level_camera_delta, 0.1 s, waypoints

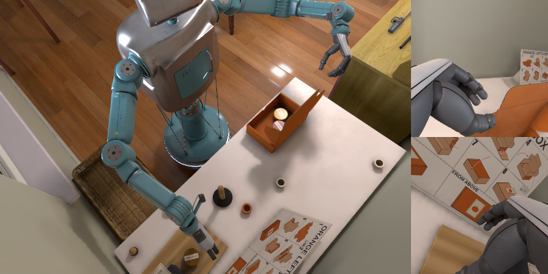R -111 1110 105, 0 100 0, 57 0 -82, 84, tips 15 -3 124, 21 96 126, 4 96 125. L 368 929 702, -64 56 -53, -63 0 77, 26, tips 15 -26 124, 21 -67 126, 4 -68 125. Base. Camera 2021, -10 90 43, 99 11 0

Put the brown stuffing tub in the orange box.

R474504480500499500499t500500500i500500500m500500500 L501500499501501499501t500500500i500500500m500500500 B500500500
